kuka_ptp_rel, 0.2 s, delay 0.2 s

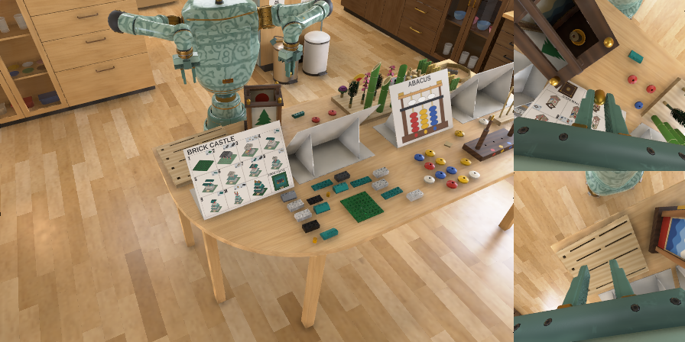R joints 136 48 -115 120 144 -98 94, 406 -206 334, 1 0 -100, -1 100 0, 32. L joints 125 47 -106 102 145 -111 121, 477 240 343, 0 1 -100, -54 84 1, 17. Torso joints 319. Base. Camera 1953 -243 1209, -71 15 -69, 23 97 -2

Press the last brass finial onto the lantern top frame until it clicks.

R: PTP_REL {A1 0.01, A2 -0.07, A3 0.01, A4 -0.01, A5 0.02, A6 0.01, A7 0.04}
L: PTP_REL {A1 0.82, A2 -4.75, A3 0.68, A4 3.26, A5 0.35, A6 3.52, A7 4.93}
L: GRIP(0.0)
